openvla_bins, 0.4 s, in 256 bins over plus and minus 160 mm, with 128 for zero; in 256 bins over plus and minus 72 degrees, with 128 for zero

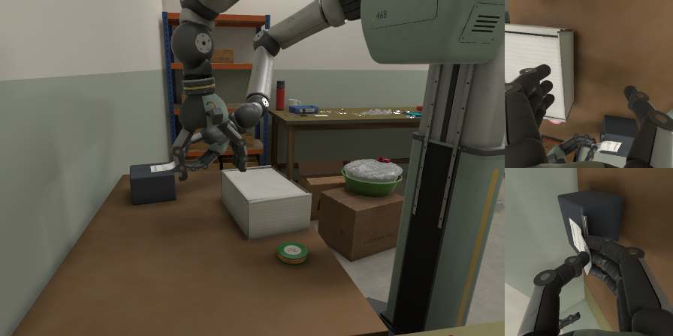R -191 -17 887, -75 59 -29, 46 78 42, 0, tips 0 -7 144, 23 5 145, 0 7 148, -23 5 146. L -83 -2 650, 10 93 34, -93 20 -29, 99, tips 0 59 145, 23 -58 147, 0 -58 147, -23 -58 147. Base. Camera 340, 1 -95 -30

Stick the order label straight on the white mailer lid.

153 99 122 132 131 118 0 128 128 128 128 127 127 128 127 128 128 128 128 128 128 128 128 128 128 203 128 128 128 128 128 128 128 128 128 128 128 128 128 128 128
